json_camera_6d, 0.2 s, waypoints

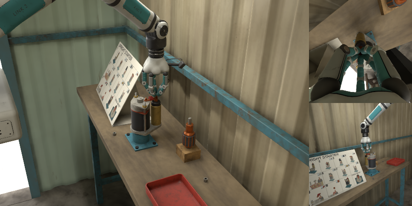R 6 -44 1285, 0 89 45, -86 23 -46, 11, tips 0 -14 146, 13 -4 146, 6 11 147, -8 11 146, -13 -4 146. Camera 757, 0 -89 -45
{"arm": {"position": [0.006, -0.044, 1.285], "rotation": [0.517, 0.387, -0.763, -0.856, 0.231, -0.462], "gripper": 0.011, "thumb": [0.000, -0.014, 0.146], "index": [0.013, -0.004, 0.146], "middle": [0.006, 0.011, 0.147], "ring": [-0.008, 0.011, 0.146], "little": [-0.013, -0.004, 0.146]}}

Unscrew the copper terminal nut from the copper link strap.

{"arm": {"position": [0.006, -0.046, 1.285], "rotation": [0.007, 0.452, -0.892, -1.000, 0.006, -0.005], "gripper": 0.028, "thumb": [0.000, -0.023, 0.147], "index": [0.020, -0.007, 0.146], "middle": [0.013, 0.017, 0.147], "ring": [-0.012, 0.017, 0.147], "little": [-0.020, -0.007, 0.147]}}
